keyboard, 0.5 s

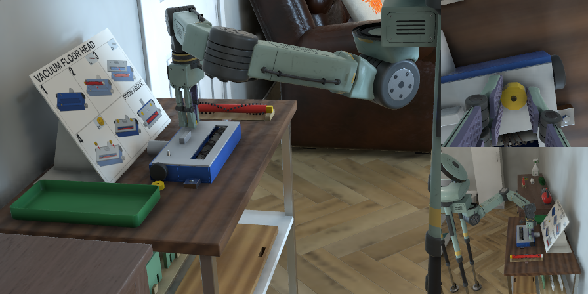R -123 627 1720, 0 100 0, 46 0 89, 25. Base. Camera 696, -3 38 92, 100 8 0

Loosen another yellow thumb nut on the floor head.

> q60 x25
